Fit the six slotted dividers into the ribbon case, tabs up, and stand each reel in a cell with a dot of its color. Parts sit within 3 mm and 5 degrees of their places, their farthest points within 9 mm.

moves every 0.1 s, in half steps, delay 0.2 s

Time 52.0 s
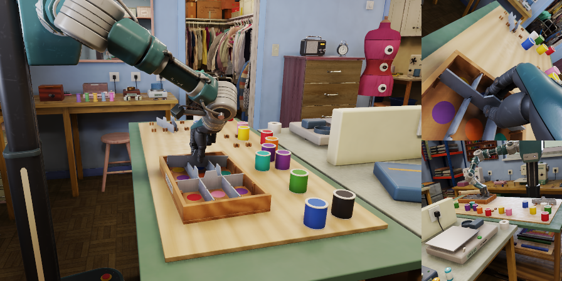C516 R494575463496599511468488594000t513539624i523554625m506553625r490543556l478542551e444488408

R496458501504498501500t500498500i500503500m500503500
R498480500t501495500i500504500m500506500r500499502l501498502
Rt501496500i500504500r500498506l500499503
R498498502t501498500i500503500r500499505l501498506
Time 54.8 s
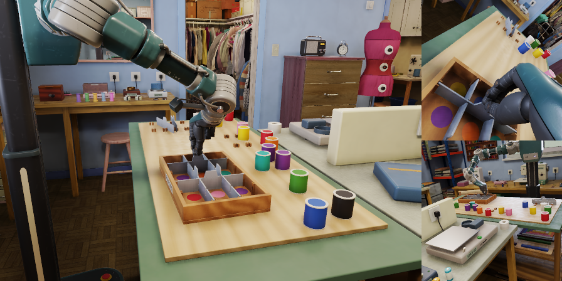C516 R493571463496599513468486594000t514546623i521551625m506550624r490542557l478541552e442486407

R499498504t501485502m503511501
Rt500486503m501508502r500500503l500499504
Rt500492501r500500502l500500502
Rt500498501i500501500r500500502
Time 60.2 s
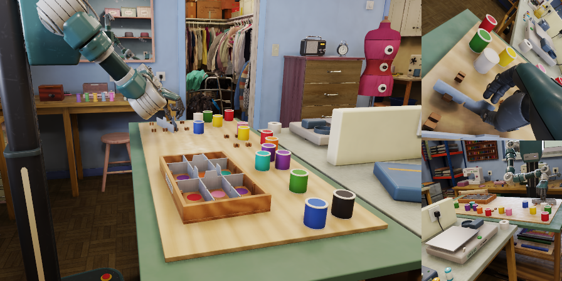C516 R463576597513599503596487524015t515532625i524562625m506562625r490540566l478539560e449544509

hold
hold
hold
R500500500
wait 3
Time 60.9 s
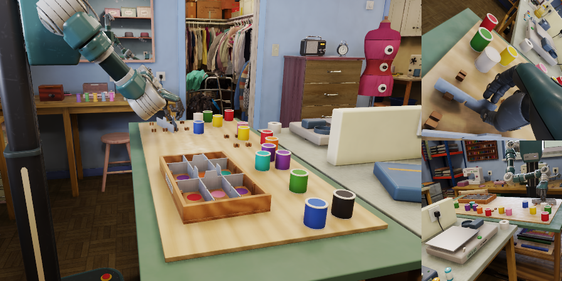C516 R463577597513599503596487524015t515532625i524562625m506562625r490540566l478539560e449544508

R498500500t500507500i500495500m500495500
R498502500
Rt500507500i500494500m500494500
Rt500507500i500494500m500494500
Ri500494500m500494500
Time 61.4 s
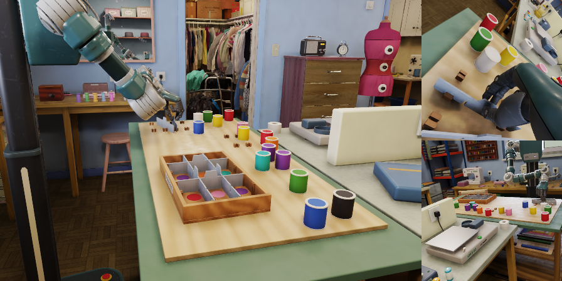C516 R463577597513599503596487524005t515537625i524557626m506558626r490540566l478539560e449544508

Rt500504498i499498499m500499499
Rt501509496i499498498m500498497r500500499l501500499
R498496502t502514495i498496498m500496497r500500497l501500497
R498472500t502513495i499495498
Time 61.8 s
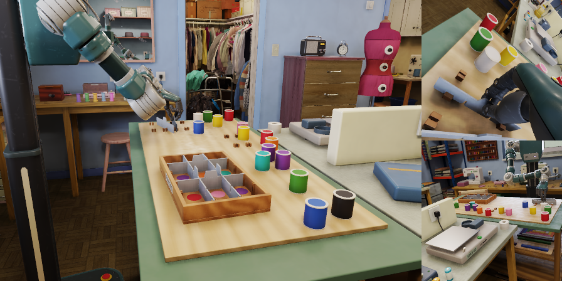C516 R463577597513599503596487524000t515539625i524554626m506554626r490540566l478539560e449544508

R498444498500498500500i499494498r500500497l501500497e519482507
R500416488500490500500t501511496m499494497r500500497l501500497e533474498
R506404475500480500500r500500497e544472479
R514416444500472500500e550478444
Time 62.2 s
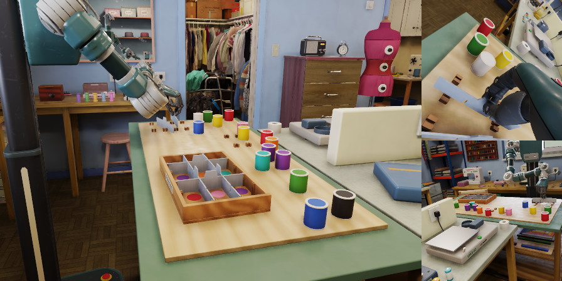C516 R463570597513599503596487526000t515542624i524555626m507556626r490540562l479539556e451543509

R519440416500470500500r500501497l500500498e551484407
R524464397500468500500e544486378
R525482391500468500500e534484360
R525494391500468500500r499501498l500501498e522478348
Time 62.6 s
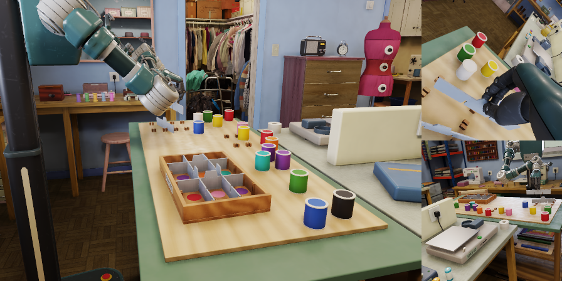C516 R466554584512599506589486544000t515542624i524555626m506555625r491540559l479539554e460538498

R525498391500468500500e511466342
R525500391500468502500e500452336
R523502390500468502500r500502499l500501499e488438336
R525500393500468500500e475420337
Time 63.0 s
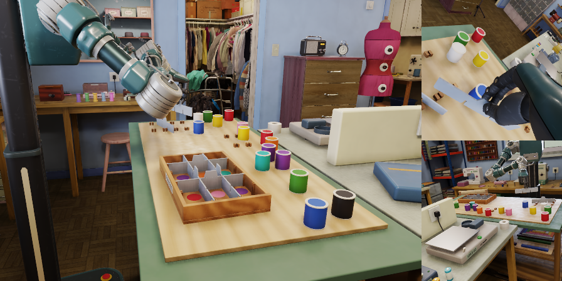C516 R472552560511599509576486563000t515542624i524555626m506555625r490541557l479540552e465533467

R525500393500468500500
R525500391500468500500
R525500391500468502500
R525500391500468502500
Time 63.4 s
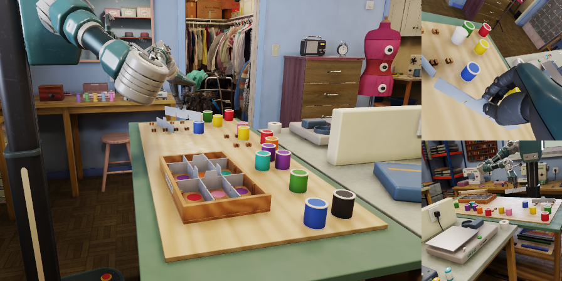C516 R477553538508599511559487579000t515542624i524555626m506555625r490543556l478541551e461518434

R525500393502468500500
R524498399502470500500
R522498406502474500500
R522498410500474500500
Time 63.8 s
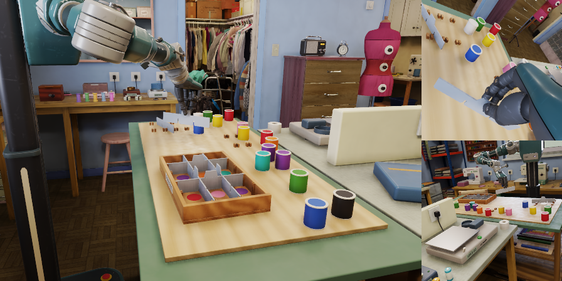C516 R482553515505599512539487591000t515542624i524555626m506555625r490543556l478541551e448494412

R520500410500472500500
R520498410500472500500
R521498404502470500500
R524498399502466500500
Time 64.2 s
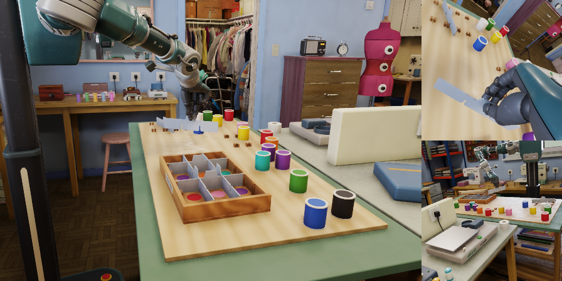C516 R487553495503599513522487597000t515542624i524555626m506555625r490543556l478541551e438480405

R524498395502466500500t501510497i498493497l500501500
R524500395500466500500
R524504395500466498500
R522512398500468500500
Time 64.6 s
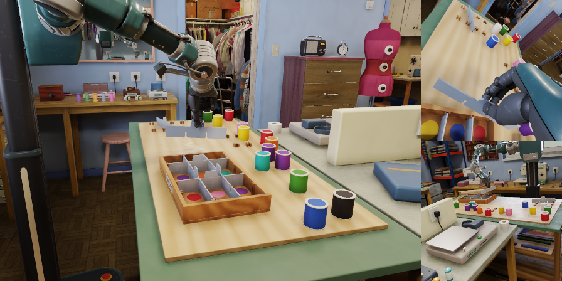C516 R492553473500599514500486599000t515541624i524554625m506555625r490543556l478542551e434475403

R520522410500470500500
R514530431500476500500
R507534459498482500500
R501530482498488500500
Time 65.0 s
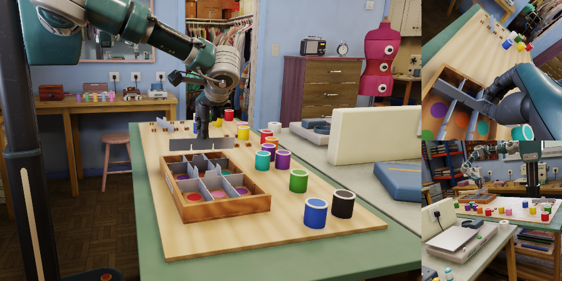C516 R497556452497599514478486596000t515541625i524554625m506555625r490543556l478542551e436477404

R496516497498494500500
R496504501
hold
hold
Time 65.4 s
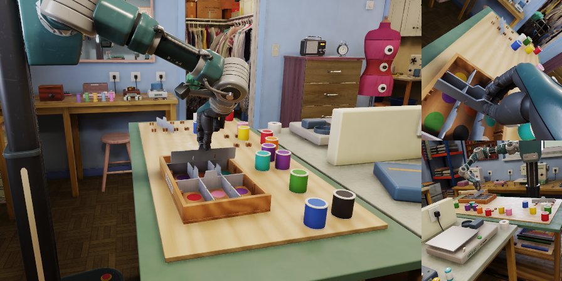C516 R498561448496599513471486595000t515541625i524554625m506555625r490543556l478542551e439482405

R496504501491504494500
R496510501486508489500
R493512503490506490500
R496512501
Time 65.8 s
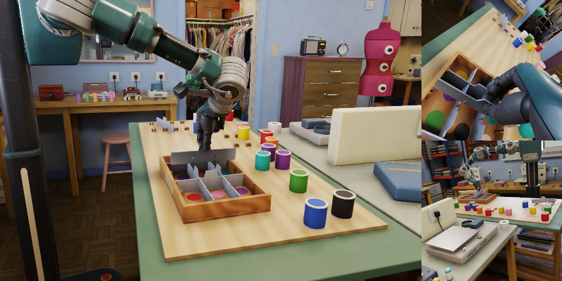C516 R498562448498600509473491596000t515541625i524554625m506555625r490543556l478542551e439481405

R498512502
R498512502
R498510502
R498510502
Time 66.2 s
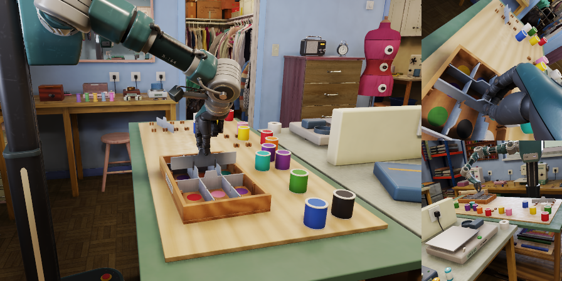C516 R498565448502600506474494596000t515541625i524554625m506555625r490543556l478542551e438480404

R498514502
R496516501
R498512500
hold
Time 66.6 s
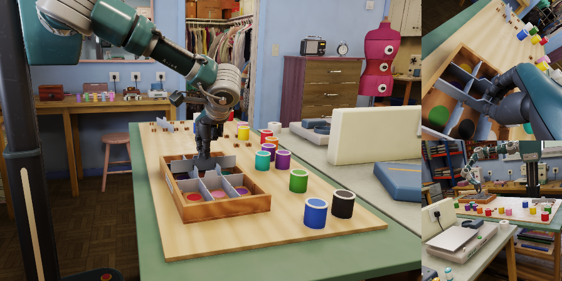C516 R498567448502600506474494596000t515541625i524554625m506555625r490543556l478542551e439481405

hold
hold
R500516502498502502500t502520491i498490496m499490495r500500501l501499501
R500528502497502504500t504532483i496484493m499484491
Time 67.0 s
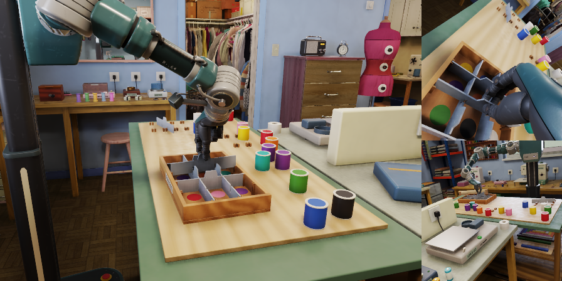C516 R498568448502600506474494596000t515541625i524554625m506555625r490543556l478542551e439482405

R500534502t505537479i496481491m499481489
R502532502i496481491
R502534502i499480490r500500499l500501499
R502530502i498481490
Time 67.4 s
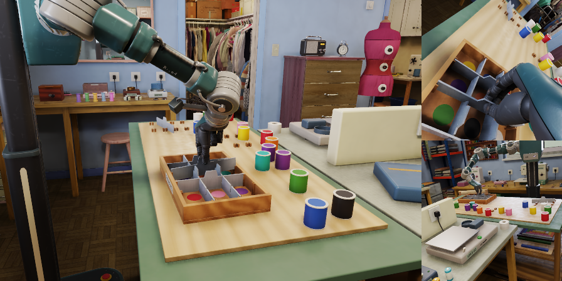C516 R497571448500600506475495597000t514543624i520554625m505554624r490543557l478541552e440484405

hold
R496510499
hold
hold
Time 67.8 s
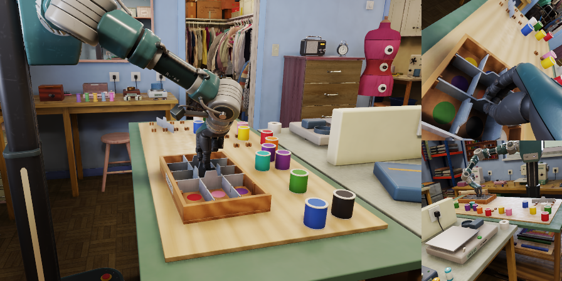C516 R498575448500600506475495597000t515543624i523553625m506554625r490543556l478542551e441486406

R496506499t502519492i498491496m500490495
R496500499t499500500i499500500m500499500
Rt500499500i500501500m500501500
Rt500499500i500501500m499501500
Rt500499499i500502499m500502499
Rt500498500i500502500m500502500
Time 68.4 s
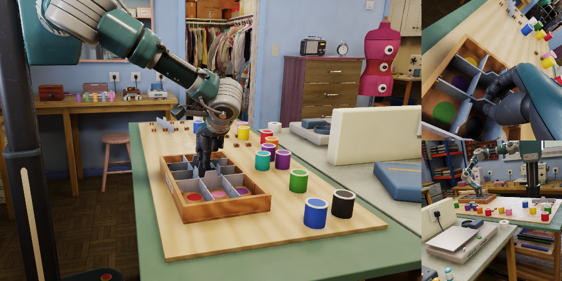C516 R498575448500600506475495597000t515541624i523555625m506556625r490543556l478542551e441486406

R498498502t500491500i500507500m500507500r500500503l500498503
Rm500506500r500499504l500499503
R497496504t500494500i500503500m500502500r500497505l501498505
R497496504r500498505l500500503
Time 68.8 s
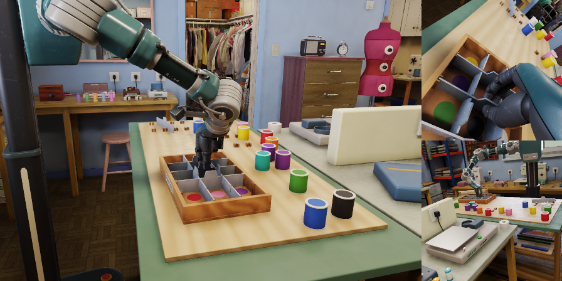C516 R498575448500600505475495597007t515537624i524559625m506560625r490543557l478542551e441486406

Rr500500504l500500503
Rr500501503l500500502
Rr500500502
Rr500500502l500500501
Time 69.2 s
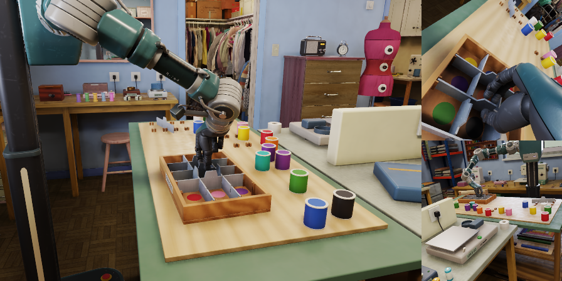C516 R498575448500600505475495597015t515532624i524562625m506562625r490540563l478540556e441485406

R497484504r500499501l500500501
R497458506500504500500
R490438523500510500500r500500501l501499502
R479434553502518500500l501499501
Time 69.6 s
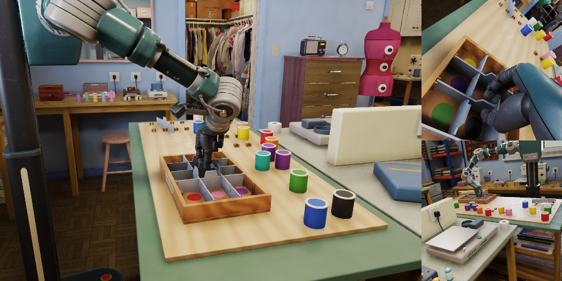C516 R498573448500600505475495597015t515531624i524562625m506562625r490540566l478540558e441485406

R470446582502524500500
R466466600502526500500
R465484608502526500500
R463494607502528498500
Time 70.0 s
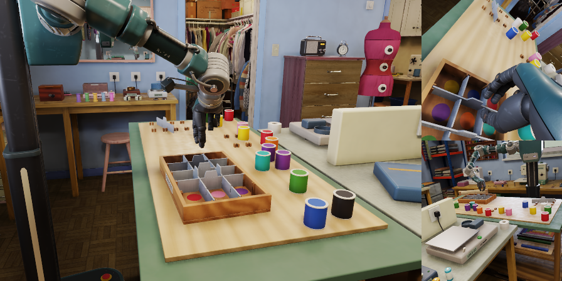C516 R494561460501600506489494599015t515531624i524562625m506562625r490540566l479539559e436477403

R461498607502528500500
R461500607502526500500
R463500607502526500500
R464498603502526500500
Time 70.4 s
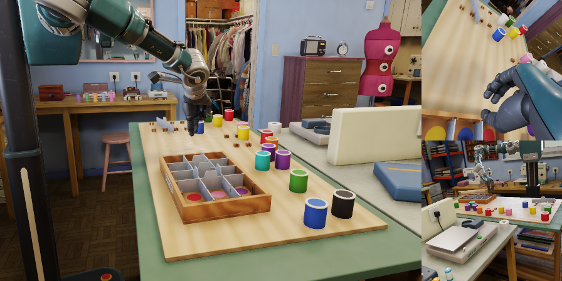C516 R487560483502600507508493599015t515531624i524562625m506562625r490540566l479539559e436476403

R466498602502526498500
R466498602500526498500e538556525
R464500603500526498500
R465498608502526498500
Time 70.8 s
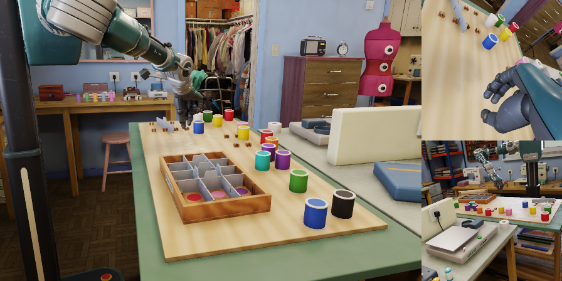C516 R480560504504600508526491596015t515531624i524562625m506562625r490540566l479539559e441485406

R463500607502528500500
R465498608502528498500
R465498608502528498500
R463498609502528498500
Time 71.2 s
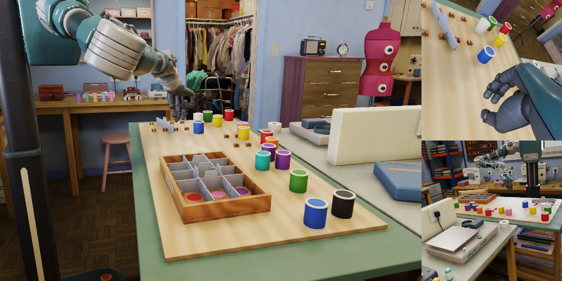C516 R474560526505600508543490590015t515531624i524562625m506562625r490540566l479539559e452503417

R463498609500528498500
R463500609500526498500
R461500609500526498500e510574644
R461500607500526498500e499560646
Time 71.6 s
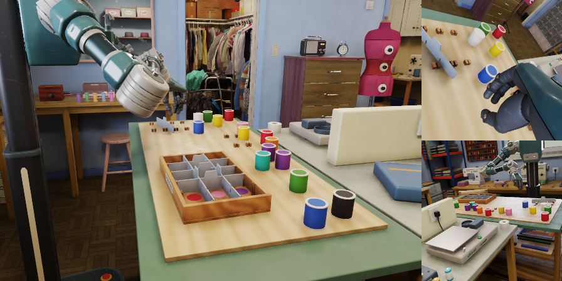C516 R467559549508599508560489579015t515531624i524562625m506562625r490540566l479539559e460526441

R463500607502526498500e489550646
R463504607502526498500e477540642
R462508603502526498500e471528633
R466516592500522498500
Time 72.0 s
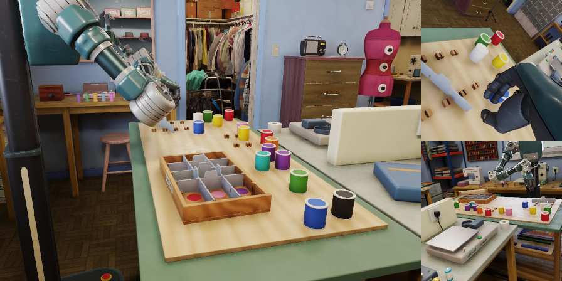C516 R460560571509599508574488566015t515531624i524562625m506562625r490540566l479539559e460540472

R473526572500518498500
R484530546502514500500
R490526523502510500500
R495514505
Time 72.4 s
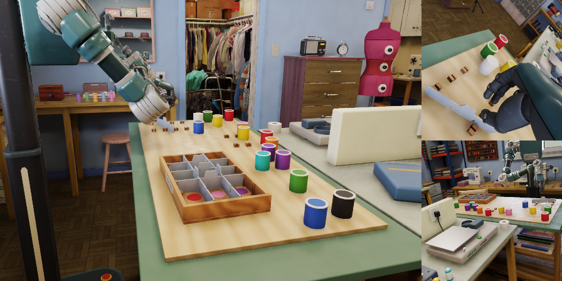C516 R454564589511599507583487554015t515531624i524562625m506562625r490540566l479539559e453545495

hold
R498500500
hold
R498506500
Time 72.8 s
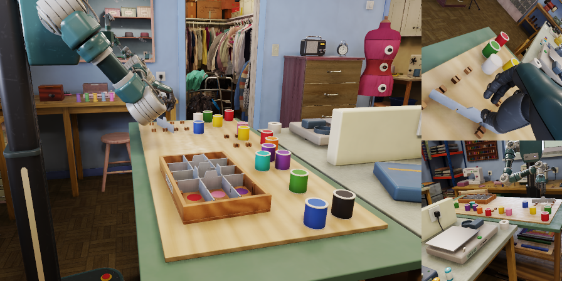C516 R454567590511599507585487551015t515531624i524562625m506562625r490540566l479539559e450546498

R498526500
R500542500
R498544500
R498534500e498504489
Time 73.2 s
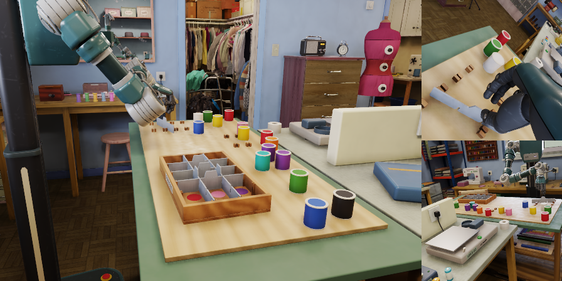C516 R454570590511599507585487551015t515531624i524562625m506562625r490540566l479539559e450547497

R498522500
R498512502
hold
hold
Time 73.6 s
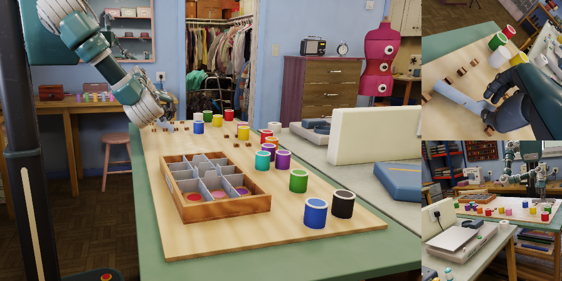C516 R454577590511599507585487551015t515531624i524562625m506562625r490540566l479539559e449548495

hold
hold
R498500500
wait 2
R498502500t500501500i500501500
Rt500505500i500497500m501496500
R498502500
Rt500504500m500496500
Rt500504500i500497500m500495500
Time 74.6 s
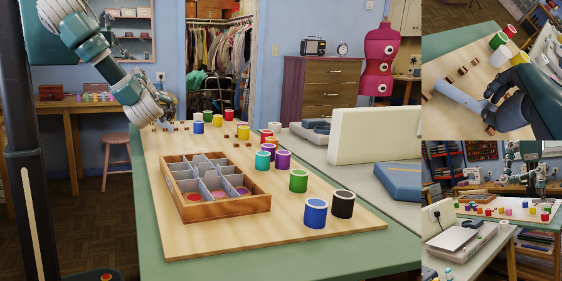C516 R454577590511599507585487551013t515533624i524562625m506561625r490540566l479539559e449548495

Rt500504500i500497500
Rt500504500i500496500m500495500
R498496500i500496500m500496500
R498472500t500499500i500496501m499500500
